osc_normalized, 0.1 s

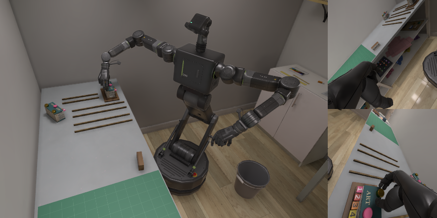R 302 -582 924, 0 1 -100, 82 58 1, 30, tips 15 24 125, 23 69 125, 7 69 125, -10 40 66, -21 39 59. L 327 377 968, 0 0 -100, -64 77 0, 52, tips 15 -1 124, 15 -93 125, 6 -44 74, -9 -40 66, -21 -39 60. Base. Camera 1196 576 1811, -66 -45 -61, -60 80 6

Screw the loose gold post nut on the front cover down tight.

[0.002, -0.003, 0.000, -0.003, -0.006, 0.330, 0.37, 0.000, 0.000, 0.000, 0.000, 0.000, 0.000, 0.000, 0.000, 0.000, 0.000, 0.000, 0.000, 0.000, 0.000, 0.000, 0.002, -0.002, 0.000, 0.000, 0.000, 0.000, -0.09, 0.000, 0.000, 0.000, 0.000, 0.000, 0.000, 0.000, 0.000, 0.000, 0.000, 0.000, 0.000, 0.000, 0.000, 0.000, 0.000, 0.000, 0.000]
